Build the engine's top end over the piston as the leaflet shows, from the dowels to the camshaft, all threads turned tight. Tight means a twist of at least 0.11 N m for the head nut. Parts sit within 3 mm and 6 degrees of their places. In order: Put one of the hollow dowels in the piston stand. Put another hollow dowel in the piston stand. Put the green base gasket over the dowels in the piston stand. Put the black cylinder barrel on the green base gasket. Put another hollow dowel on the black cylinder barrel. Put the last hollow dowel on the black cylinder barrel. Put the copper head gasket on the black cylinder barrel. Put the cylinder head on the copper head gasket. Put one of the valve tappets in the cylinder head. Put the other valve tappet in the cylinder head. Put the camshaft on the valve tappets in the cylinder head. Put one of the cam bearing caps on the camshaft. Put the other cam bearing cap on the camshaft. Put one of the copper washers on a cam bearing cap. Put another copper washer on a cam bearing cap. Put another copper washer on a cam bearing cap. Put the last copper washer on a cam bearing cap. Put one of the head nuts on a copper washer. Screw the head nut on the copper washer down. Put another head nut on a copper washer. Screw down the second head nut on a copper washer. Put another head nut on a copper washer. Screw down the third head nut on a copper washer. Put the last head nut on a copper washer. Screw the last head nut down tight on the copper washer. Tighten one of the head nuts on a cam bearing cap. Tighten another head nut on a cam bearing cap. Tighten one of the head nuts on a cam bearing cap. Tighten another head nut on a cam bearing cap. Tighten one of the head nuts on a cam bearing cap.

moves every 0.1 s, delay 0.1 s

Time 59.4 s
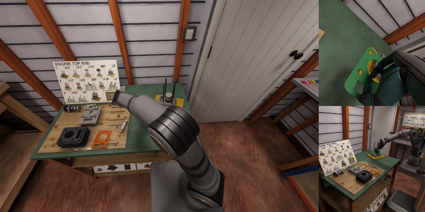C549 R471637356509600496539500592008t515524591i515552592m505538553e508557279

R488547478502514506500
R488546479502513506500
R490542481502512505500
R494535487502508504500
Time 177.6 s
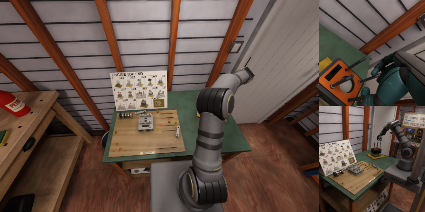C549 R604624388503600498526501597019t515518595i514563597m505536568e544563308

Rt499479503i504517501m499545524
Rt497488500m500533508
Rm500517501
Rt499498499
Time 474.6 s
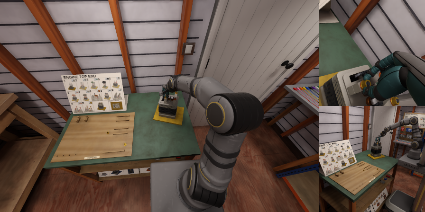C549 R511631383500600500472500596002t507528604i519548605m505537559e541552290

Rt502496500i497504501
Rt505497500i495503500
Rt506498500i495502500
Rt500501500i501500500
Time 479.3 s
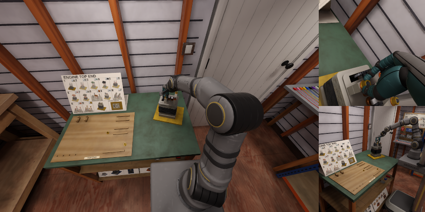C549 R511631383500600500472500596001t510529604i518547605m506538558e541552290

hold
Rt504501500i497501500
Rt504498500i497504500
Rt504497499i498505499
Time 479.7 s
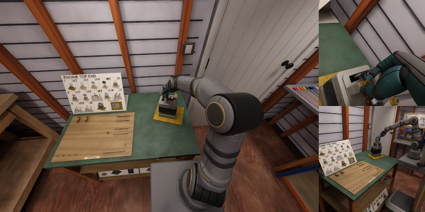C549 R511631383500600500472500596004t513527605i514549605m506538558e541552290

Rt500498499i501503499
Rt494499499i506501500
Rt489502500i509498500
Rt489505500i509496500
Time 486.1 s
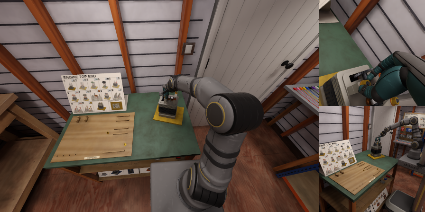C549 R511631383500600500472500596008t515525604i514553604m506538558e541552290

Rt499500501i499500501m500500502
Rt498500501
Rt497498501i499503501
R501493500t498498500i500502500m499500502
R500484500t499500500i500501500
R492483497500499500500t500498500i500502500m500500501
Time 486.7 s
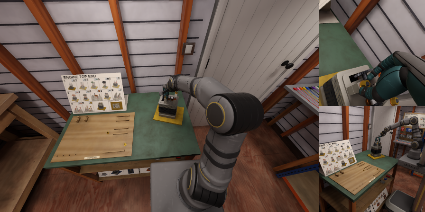C549 R511630383500600500472500596010t513524605i513555605m505538561e541552289

R479490493m500499501
R463505487500497500500
R451517482500496500500
R442525479500495501500m500500501
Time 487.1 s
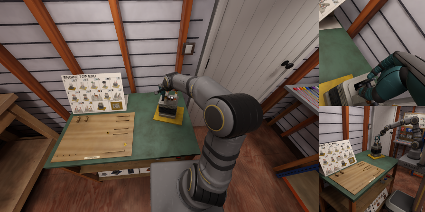C549 R503628380500600500470500595012t513522605i513557606m505537562e539552288

R436529477500495501500
R434531476500495500500
R433531476500495500500
R433531476500495500500
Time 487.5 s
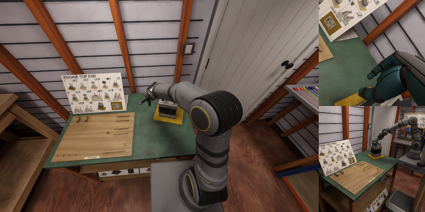C549 R481638372500600500464500593012t513522605i513557606m505537563e531553290

R432531475500495501500
R433532475500495501500
R433531475500495501500
R433531476500495500500
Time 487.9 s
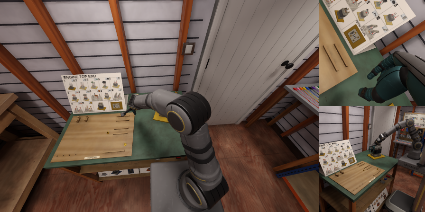C549 R458646361500600500458500591012t513522605i513557606m505537563e520555292

R433531476500495500500
R434531476500495500500
R435530476500495501500
R441527478500495501500e465536503
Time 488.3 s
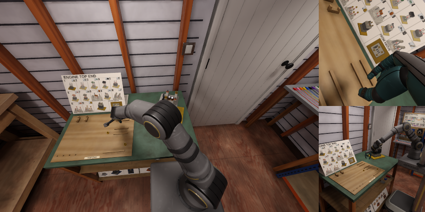C549 R435657352501600499452501588012t513522605i513557606m505537563e504565293

R448524481500496501500e471535502
R464521487500497501500e479529501
R479520492e485522500
R492515497
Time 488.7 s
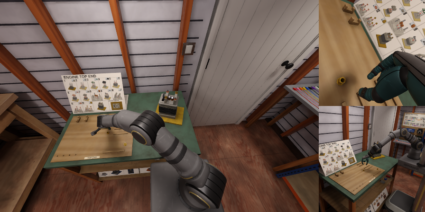C549 R417666346501600499448501586012t513522605i513557606m505537563e494577294

hold
hold
hold
R497505498501499500500
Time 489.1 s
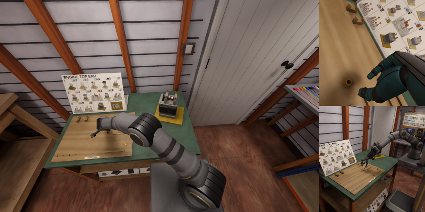C549 R416669345500600499448501586012t513522605i513557606m505537563e491580294

R493511495501497500500
R490516493501496500500
R490517493
R493516496500498501500
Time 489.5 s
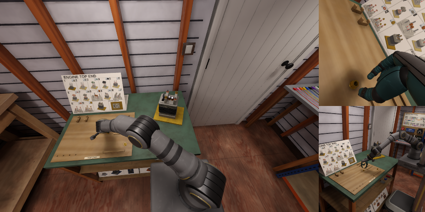C549 R413673344500600500445500584012t513522605i513557606m505537563e490583293

R497514498
R500511500
R501508500
R501505500
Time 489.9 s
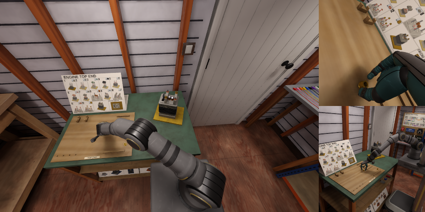C549 R412678343500600500444500583012t513522605i513557606m505537563e487587293

hold
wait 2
Rt500506500i500494500
hold
Rt500506500i501494500
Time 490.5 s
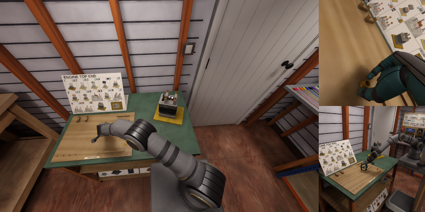C549 R412679343500600500444500583011t513523605i513556606m505537563e487588293

Rt500506500i501493500
Rt500506500i501494500
Rt500504498i500495498m500500499
Rt501508496i501492496m500500497
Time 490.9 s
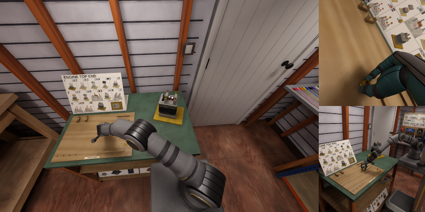C549 R412679343499600500444500583003t513528605i513550607m505537563e487588293

Rt501510496i502490496
Rm500500497
Rt501510497m500500497
hold
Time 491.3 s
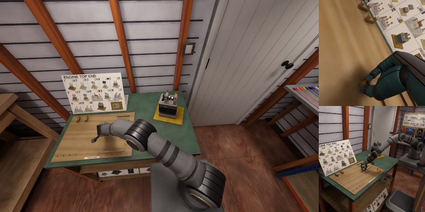C549 R412679343500600500444500583002t513528604i514549605m505537560e487588293

hold
R501493500m500500497
R501486501
R504480502
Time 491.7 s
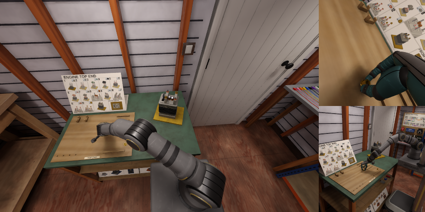C549 R412678343499600500444500583002t513529604i514549606m505537556e487587293

R509478504500501500500m500500498
R522476510500503500500
R536475517500506500500
R550472525500508500500t502510497m500501498
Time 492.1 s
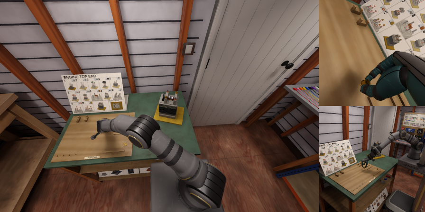C549 R416670345499600501446499584002t513529604i514549606m505537554e490581293

R558469529500509499500
R562466531500509499500
R565466532500510499500
R565466532499510500500
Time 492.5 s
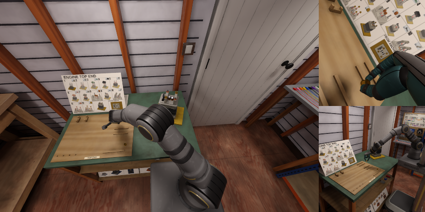C549 R436660355500600501455499589003t513529604i514549606m505538552e500569293

R565466531499510500500
R564466532500510500500
R564466531500510499500
R564466532500510499500
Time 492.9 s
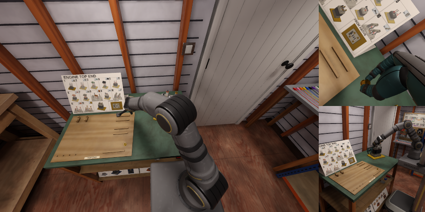C549 R458648366499600501466499594003t513529604i514549606m505538552e513559294

R565465532500510500500
R565466532500510500500
R564466532500510500500
R564466532500510500500
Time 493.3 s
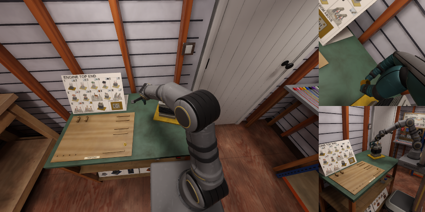C549 R479639380500600501479499598003t513529604i514549606m505538552e523557295

R564466532500509500500
R562468530500509500500
R558471528500509500500
R550477524500508499500
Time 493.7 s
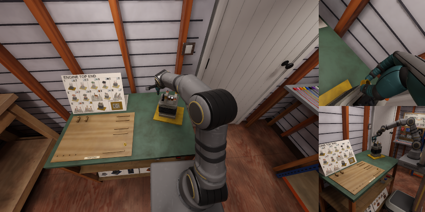C549 R501628391499600500490499600003t513529604i514549606m505538552e532555295

R541485520500506499500
R526497513500504500500
R514507507e506504506
R505509503e504503504
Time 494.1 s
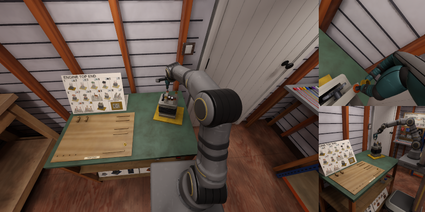C549 R514623397500600500497500600003t513529604i514549606m505538552e535556297

Re502501502
hold
hold
hold
R503503500501500507500
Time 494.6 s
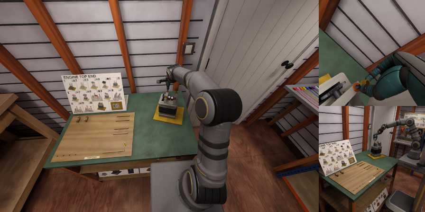C549 R515625397500600501498499600003t513529604i514549606m505538552e536557298

R505505500501501515500
R507507500501501521500
R507506500500501522500
R505505501500500515500
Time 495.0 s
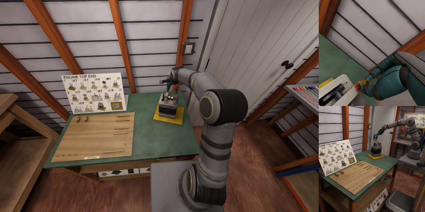C549 R515627397486599502499498600003t513529604i514549606m505538552e541557297

R503503501500500508500
hold
hold
R499500500
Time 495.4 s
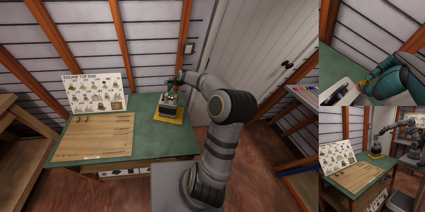C549 R516628397473596502499498600003t513529604i514549606m505538552e546557298

R499500500
R498500500500500499500
R498500500500500497500
R497500500500500494500
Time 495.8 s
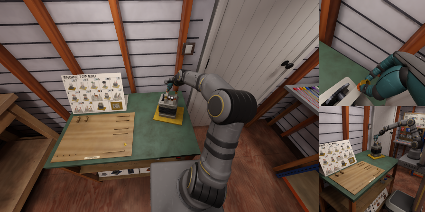C549 R516628397473596502499498600003t513529604i514549606m505538552e545557298

R497500500501500490500
R497500500501500487500
R498500500501500485500
R498501500500500485500
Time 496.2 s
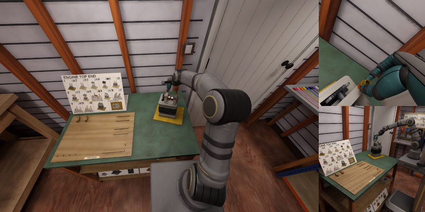C549 R515629397483598502499498600003t513529604i514550606m505538552e541557298

R498501500500500486500
R499501500500500491500
R500500500
hold
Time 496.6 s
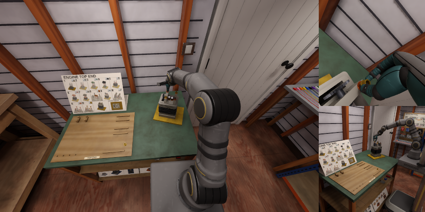C549 R515629397499600502498498600003t513529604i514550606m505538552e535557298

hold
R501501500
R501502500
R501503500
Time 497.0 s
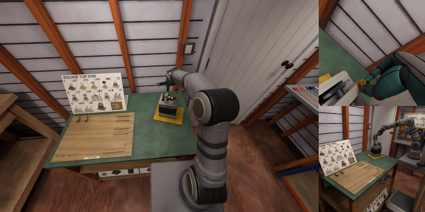C549 R515629397500600502498498600003t513529604i514550606m505538552e535557298

R500503500
Rt503510497i501490496
hold
hold
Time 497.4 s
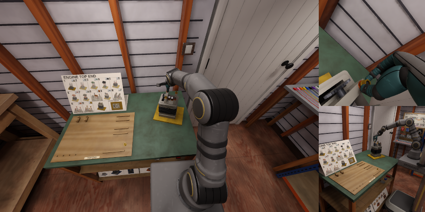C549 R515630397500600502498498600003t513529604i514549606m505538552e535557298

Rt500505499i501496499m500500501
Rt500496500i501504500m500500502
Rt499495500
Rt495497500i504503500m500500502
Rt492501500i508499500m500500502
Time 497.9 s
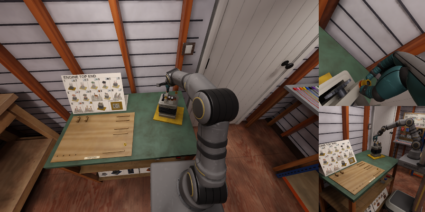C549 R515630397500600502498498600008t513525604i514553605m505538554e535557298

Rt490504500i509496500
Rt493506500i506495500m500500502
Rt500507499i501493499
Rt506510499i496490498
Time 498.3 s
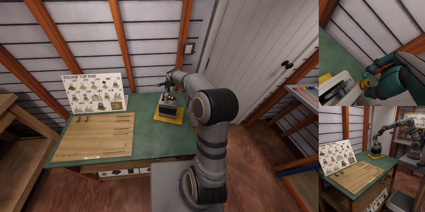C549 R515630397500600502498498600002t503529605i524549605m505538556e535557298

Rt509511498i495489497
Rt510507499i496493498
hold
Ri496494497
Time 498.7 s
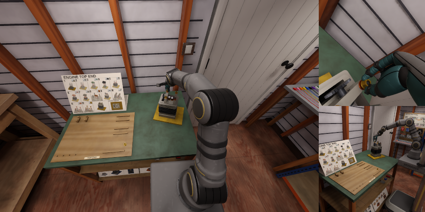C549 R515630397500600502498498600000t505531605i521545605m505538557e535557298

Rt509508498m500500501
Rt509509497i496493497
Rt509510496i497492496
Ri497491496
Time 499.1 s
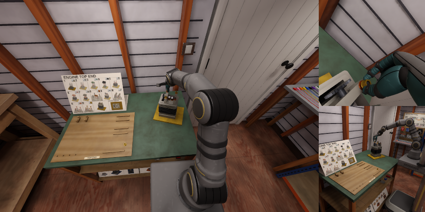C549 R515630397500600502498498600001t509529605i517548606m505538558e535557298

Rt507511496
Rt506512496
Rt504499500i499501500
Rt503496499i499504500
